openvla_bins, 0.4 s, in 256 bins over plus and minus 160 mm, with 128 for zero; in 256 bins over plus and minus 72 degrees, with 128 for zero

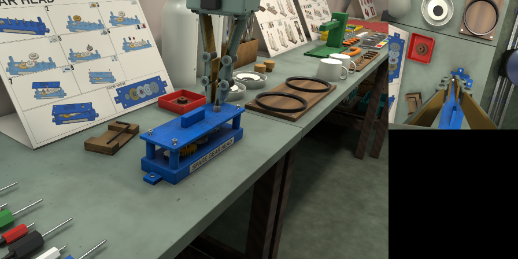R 47 -77 737, -4 91 42, 86 25 -45, 7. Base. Camera 331, 4 -91 -42

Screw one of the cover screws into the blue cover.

128 128 128 125 185 154 7 128 128 128
